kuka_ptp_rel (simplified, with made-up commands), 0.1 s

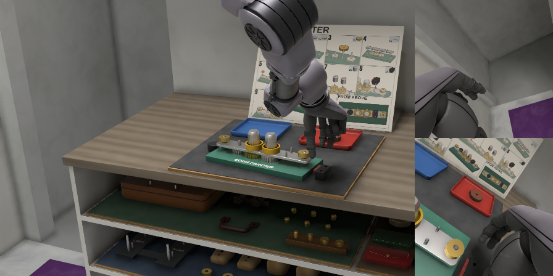R joints -40 47 95 0 -28 68, 274 -555 82, 0 1 -100, 87 -49 0, 52, tips 15 14 124, 24 80 125, 5 81 125, -11 40 65, -27 38 59. L joints 22 23 85 23 -70 -2, 592 424 230, 0 0 -100, -100 0 0, 96, tips 15 12 123, 26 -105 124, 5 -106 125, -16 -106 122, -40 -102 103. Torso joints 623. Base. Camera -985 -478 599, 92 13 -36, 11 -99 -7

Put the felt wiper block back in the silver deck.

R: PTP_REL {A1 0.93, A2 -1.06, A3 -1.45, A4 0.30, A5 0.76, A6 -1.52}
R: GRIP(52.5)
